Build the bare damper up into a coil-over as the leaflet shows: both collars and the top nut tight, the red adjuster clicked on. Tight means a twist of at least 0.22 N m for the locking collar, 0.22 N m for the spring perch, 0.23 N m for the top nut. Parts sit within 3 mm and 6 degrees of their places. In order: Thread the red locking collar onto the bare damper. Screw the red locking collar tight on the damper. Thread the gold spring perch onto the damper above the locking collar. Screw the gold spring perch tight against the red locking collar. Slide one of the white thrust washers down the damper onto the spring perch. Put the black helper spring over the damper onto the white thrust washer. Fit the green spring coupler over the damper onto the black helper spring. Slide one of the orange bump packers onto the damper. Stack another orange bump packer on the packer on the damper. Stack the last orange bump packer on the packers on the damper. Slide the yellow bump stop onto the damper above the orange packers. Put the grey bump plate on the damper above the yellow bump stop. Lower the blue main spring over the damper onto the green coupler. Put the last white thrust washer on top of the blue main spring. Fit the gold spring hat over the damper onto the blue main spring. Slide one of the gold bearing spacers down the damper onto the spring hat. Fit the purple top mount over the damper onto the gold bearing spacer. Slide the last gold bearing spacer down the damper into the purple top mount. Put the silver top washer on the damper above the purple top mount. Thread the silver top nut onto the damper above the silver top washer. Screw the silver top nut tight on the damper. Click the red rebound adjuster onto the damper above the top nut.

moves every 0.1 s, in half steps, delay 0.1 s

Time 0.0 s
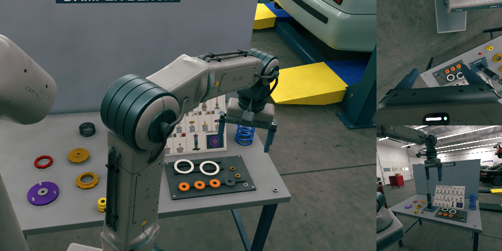C538 R545654427500600499402500519110e486582363

hold
R500494500
R500482500e500482500
R500466500e500464500
R500452500e500454500
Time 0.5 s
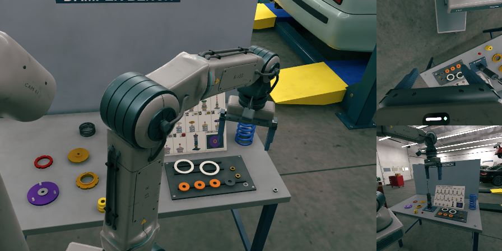C538 R545651427500600499402500519110e486581363

R500448500e500456500
R500450500e500456500
R500454500e500456500
R500458500e500456500
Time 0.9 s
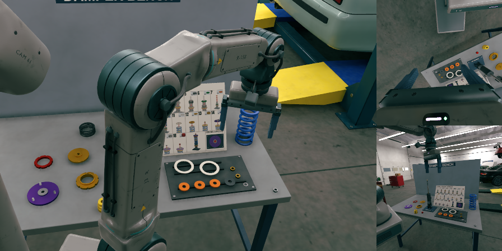C538 R545641427500600499402500519110e486572363

R500468500e500456502
Re500472502
hold
hold
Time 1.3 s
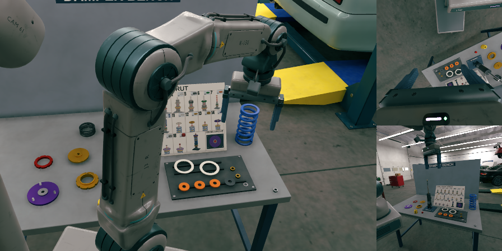C538 R545636427499600499402500519110e486563363

hold
hold
hold
B500500506
B500500517
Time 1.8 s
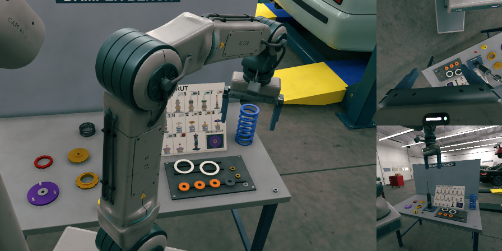C538 R545635427499600499402500519110e486563363

B501500532
R498500500 B501500544
B501500555
R498500500 B501500563
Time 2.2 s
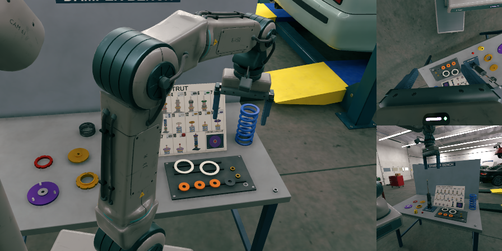C538 R539635432499600499401500512110e484563364

B501500571
B502500576
B502500580
B502500581
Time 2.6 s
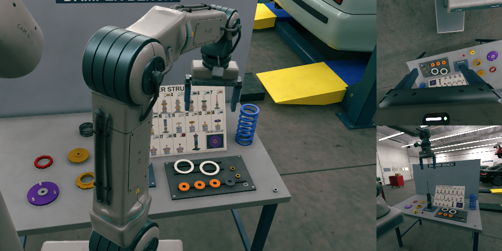C538 R517635444500600499401500489110e478563365

B501500581
R500498500 B501500578
B501500573
B502500566
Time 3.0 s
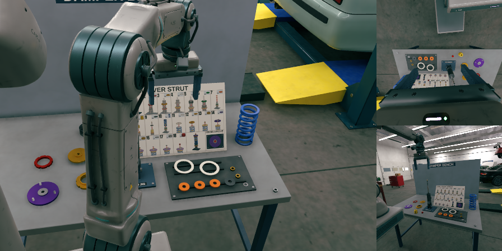C538 R493635451500600499406500467110e473563366

B501500557
B501500547
B501500535
R502500500 B501500522
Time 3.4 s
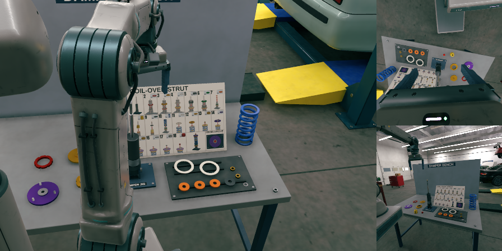C538 R475635452500600499412500452110e470563365

B500500510
R504500499 B505500503
B515500503
B528500506
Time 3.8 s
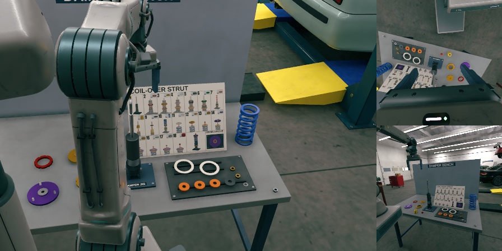C538 R472635452500600499414500450110e469563366

B540500510
B550501513
R499500502 B558501516
B564501517
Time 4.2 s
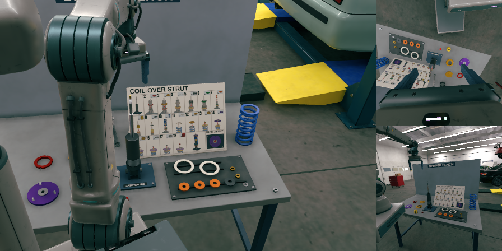C538 R462635466500600499415500448110e461563378

B567501516
B568501517
B567501517
B563501516
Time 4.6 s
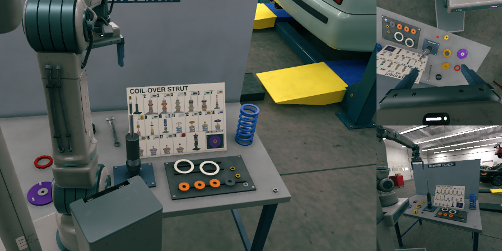C538 R439635491500600499418500443110e441563407

B557501515
B549501513
B540501510
B529500506
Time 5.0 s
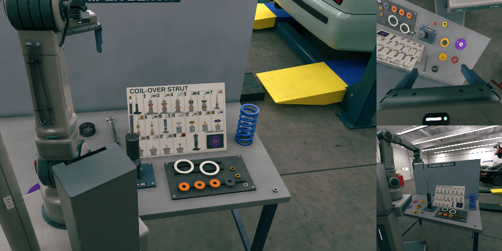C538 R421635509500600499420500440110e428563424

B516500502
hold
hold
hold
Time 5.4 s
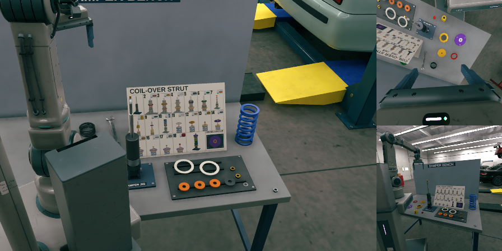C538 R416635514501600499421500439110e425563427

hold
hold
hold
R489526498495496497500
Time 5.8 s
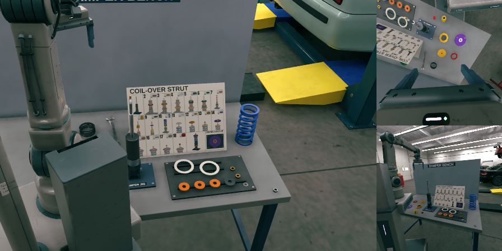C538 R416635514500600499421500439110e425563427

R475554500492492494500
R463580501487488489500
R459592500487486487500
R457600500485486487500
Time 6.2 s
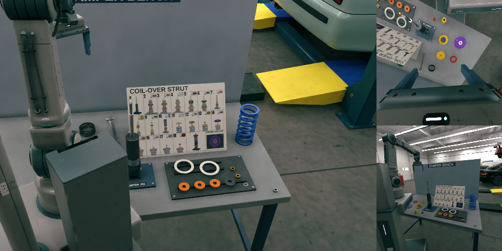C538 R411648513506599492425500434110e423565436

R454602499487486487500
R454602499486484485500
R456602498486484483478
R457600500486484483500
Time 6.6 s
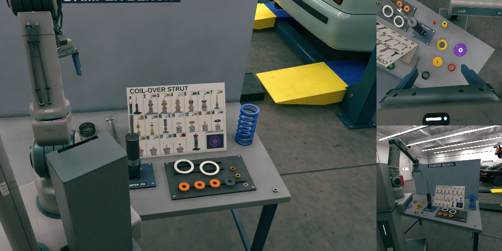C538 R403666513516597484431500427110e419568448

R455600501486484485500
R455600501488484482500
R457602500488482482500
R455602501488482482500
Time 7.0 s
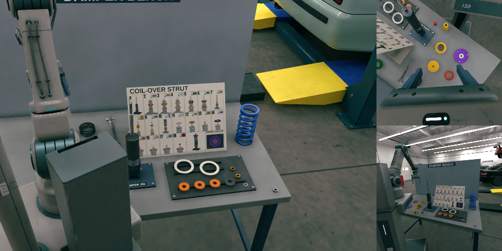C538 R393690513533591476441500419088e405581470

R455600501489484482500
R455600503491484481500
R453600503492484483500
R454600505492486483500
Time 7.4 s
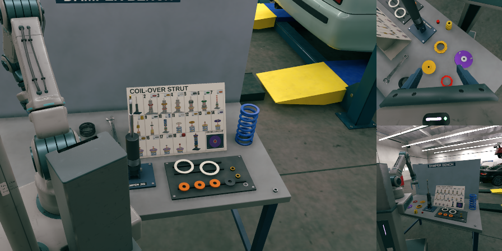C538 R383712513548584474452500412088e390598483

R452600507492486483500
R452600507492486485500
R452600507494486485500
R456600506495488487500
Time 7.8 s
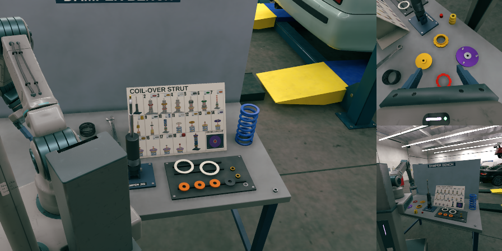C538 R374730515558577474460499408088e378615489

R462600505495488489500
R482586502498492492500
R498564499
R504534499
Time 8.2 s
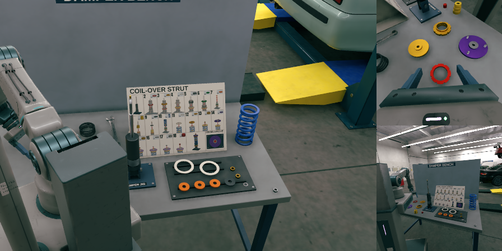C538 R367752515567570476467499405088e367641492

hold
hold
hold
R507516496
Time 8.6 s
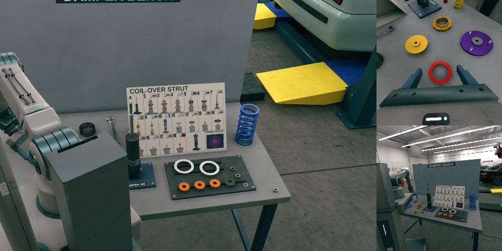C538 R368755515567570477467500405088e367642492

R513534495
R513540495e502532510
R506534499e502530508
R502522500500500500500e501520504
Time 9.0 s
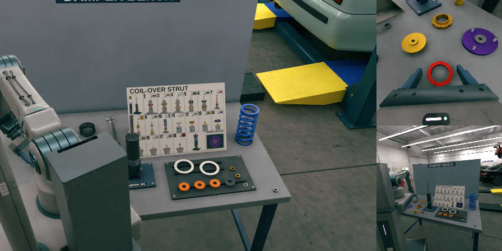C538 R370761514567570477467500405088e367647493

R500508500
hold
R500500500500500500477
R500500500
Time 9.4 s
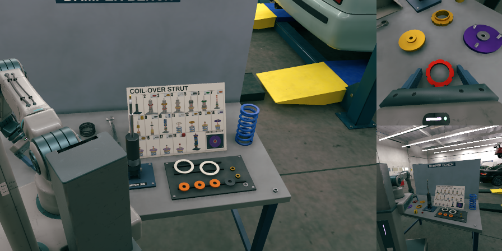C538 R370763514567570477467500405088e367648493

hold
hold
R500494500
R502470500500500500494
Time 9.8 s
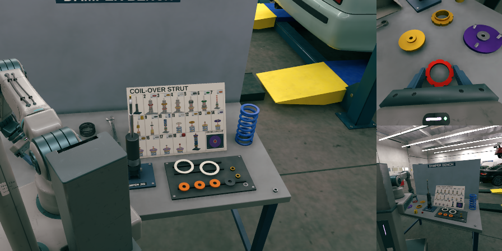C538 R370763514567570477467500405070e367648493

R509442496
R531420491
R552412483
R567412480
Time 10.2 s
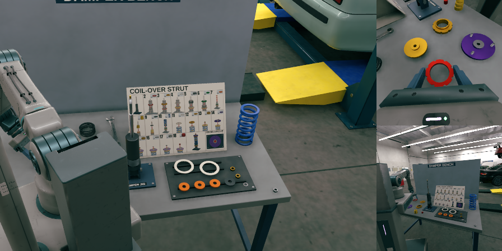C538 R373753513567571477468500405070e369638492

R574414476
R578416475
R576416475
R576418475
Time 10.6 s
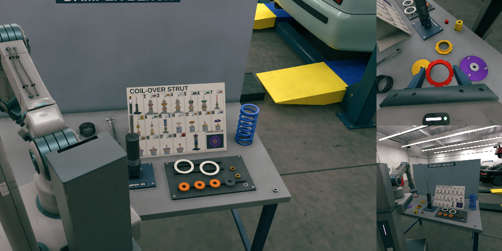C538 R389732508567571477468500405070e380611488

R576418475
R577416477
R575414478
R575414478
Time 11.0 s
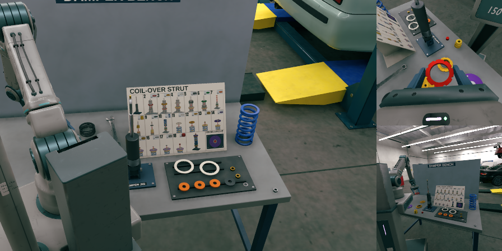C538 R405715503567571477468500405070e391594479

R573414480
R574414484
R572414485
R569412488
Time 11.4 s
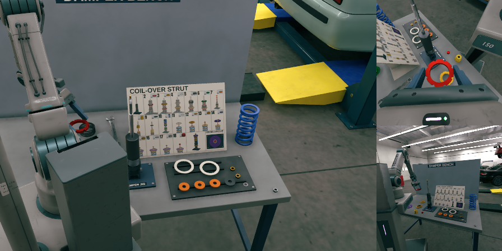C538 R420697499567571477467499405070e403579467

R570408491
R569408496500498498500
R569408498
R572412501500496498500
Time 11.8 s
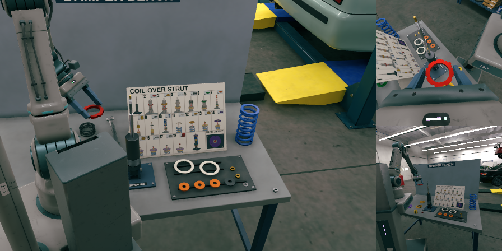C538 R435678498567571477468499405070e414570452

R577418502500494500500
R586426506500494498500
R590442507500492498500
R584484509500492498500
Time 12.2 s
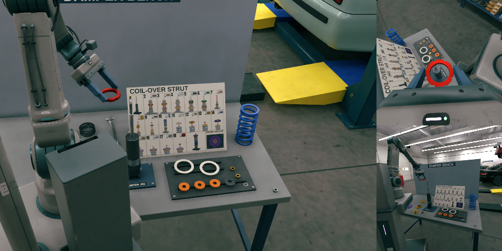C538 R452662498568571479472499404070e422566440

R572528507500492500500
R543572506
R514600505
R499614502
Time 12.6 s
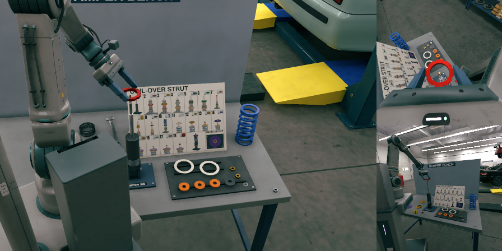C538 R464669499569571482476499403070e422568448

R496616501e488538594
R500616498
R500610500
R498592500
